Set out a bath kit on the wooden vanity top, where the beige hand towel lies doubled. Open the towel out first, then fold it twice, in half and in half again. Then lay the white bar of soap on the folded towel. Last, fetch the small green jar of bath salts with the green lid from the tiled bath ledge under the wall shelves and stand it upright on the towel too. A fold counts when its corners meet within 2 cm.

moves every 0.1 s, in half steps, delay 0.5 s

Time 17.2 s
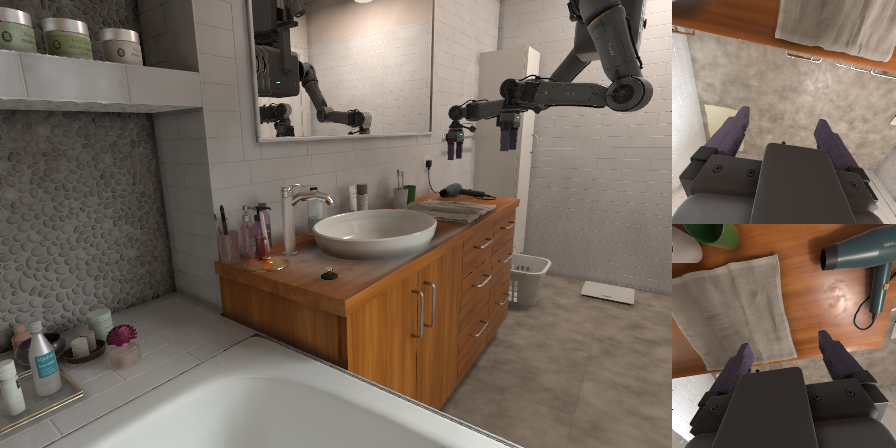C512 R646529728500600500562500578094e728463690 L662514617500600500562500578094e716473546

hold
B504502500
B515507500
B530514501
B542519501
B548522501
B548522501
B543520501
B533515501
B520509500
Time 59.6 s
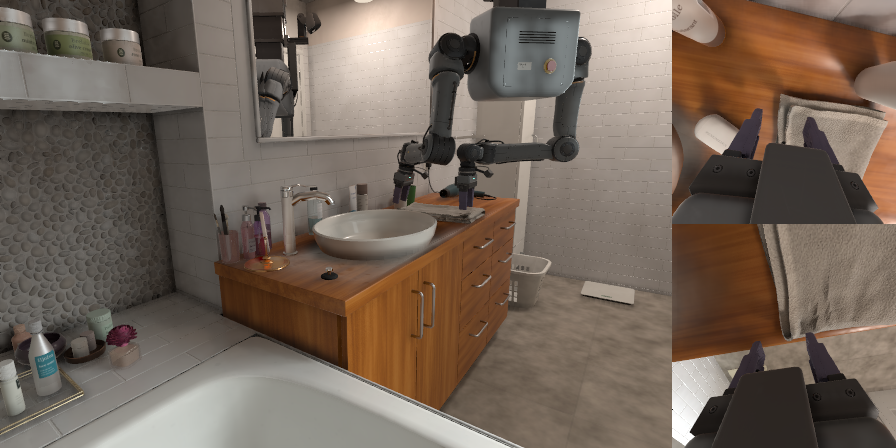C512 R628574628500600501562499578060e717515628 L569575675487599511562499578060e588510579

R491504479 L475504486
R491502479 L476502484
R491500484 L481500488
R494498489 L486498492
R498488495 L491488495
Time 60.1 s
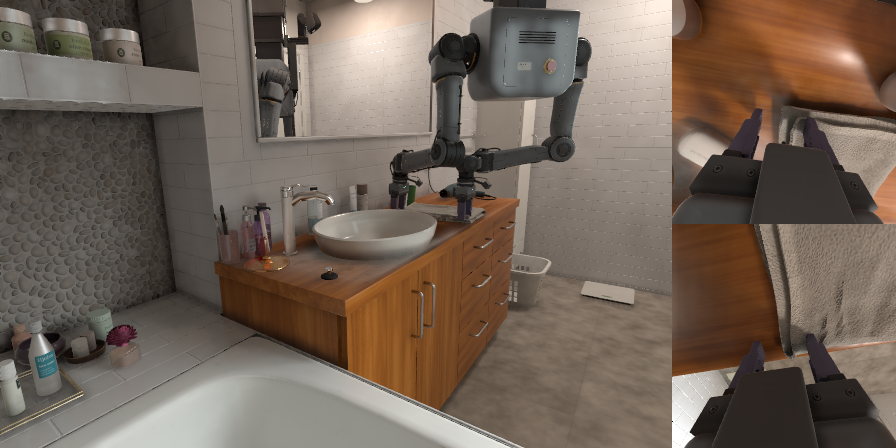C512 R627582627500600501562499578060e715515631 L566583674494600506563499578060e596513587

R499474497 L497472497
R500456500 L501456496
R500446500 L502446494
R500452500 L502452494
R500466500 L501466496
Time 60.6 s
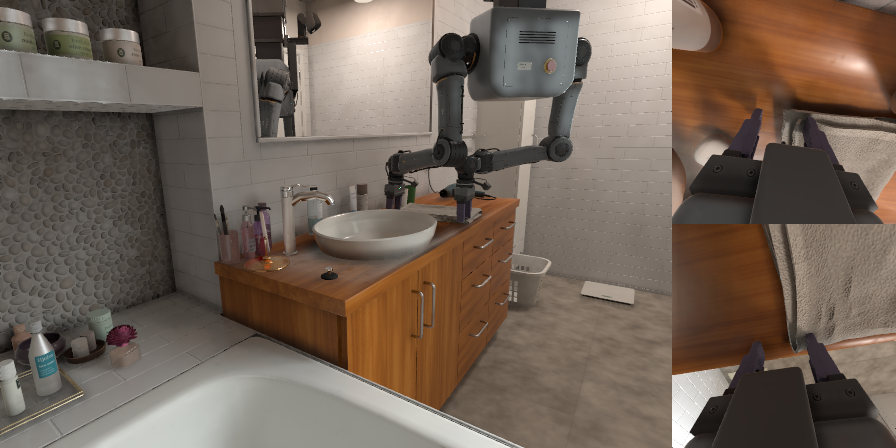C512 R625581623500600501562499578060e714515630 L561582672494600506562499578060e598513587

R500482500 L501482498
hold
hold
hold
R488510504 L503508499
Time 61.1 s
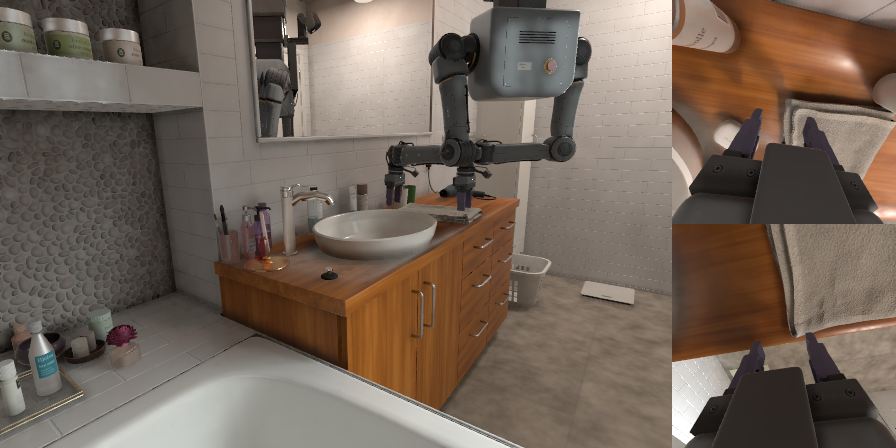C512 R625568623500600501562499578060e714515626 L562569670494600506562499578060e605513588

R476522508 L504516495
R463530512 L505524493
R458536514 L507528492
R458536514 L508530490
R463536512 L507530492
R477534508 L506530496
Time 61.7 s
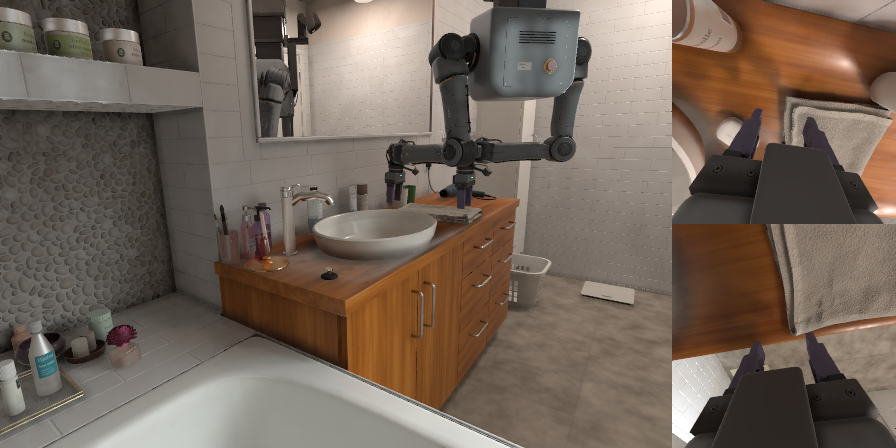C512 R622571624500600501562499578060e712515627 L562571670494600506562499578060e605513587

R490530505 L503528499
R497524501 L503526499
R500520500 L500520500
L497510501
L494502504
